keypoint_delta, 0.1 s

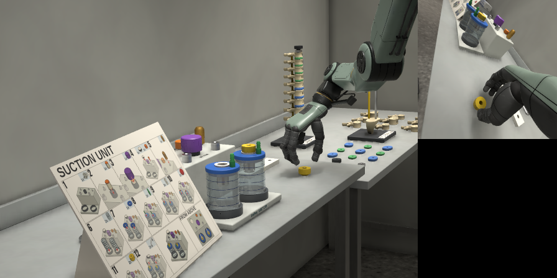R 263 514 2010, 0 100 0, -94 0 -33, 46, tips 20 23 148, 31 89 150, 8 89 150, -13 48 79. Base. Camera 568, -1 22 98, 100 4 0

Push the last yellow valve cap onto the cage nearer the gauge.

R501504499504500502495500500t500500500i500500500r500500500 B500500500
